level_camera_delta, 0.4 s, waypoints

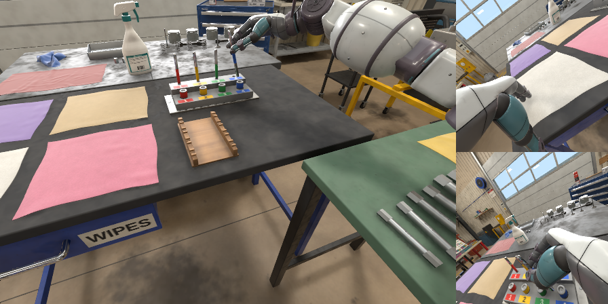R 20 193 727, -81 51 -29, -34 0 94, 4, tips 22 45 152, 30 69 154, 6 70 154. L -677 342 145, 0 100 0, 30 0 -96, 119, tips 21 13 152, 30 -130 154, 6 -130 154. Base. Head -17 41. Camera 1234, 0 66 75, 100 0 0

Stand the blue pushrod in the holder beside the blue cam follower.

R510494559491500527496t502518494i500486494m500493497 L500500500500500500500 B500500500
